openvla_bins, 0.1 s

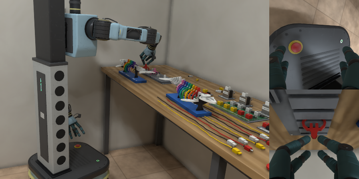R 80 -208 1945, -28 63 72, -91 6 -41, 13, tips 18 -15 131, 19 15 132, -19 15 131, -19 -16 131. L -398 316 1833, 44 90 2, 58 -26 -77, 112, tips 19 66 131, 19 -66 131, -19 -66 131, -19 66 131. Base. Camera 1173, 5 -96 -27

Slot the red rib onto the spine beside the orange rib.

128 129 128 128 128 128 0 128 132 127 128 123 127 128 123 127 128 133 127 128 128 128 128 128 128 255 128 128 128 128 128 128 128 128 128 128 128 128 128 128 128
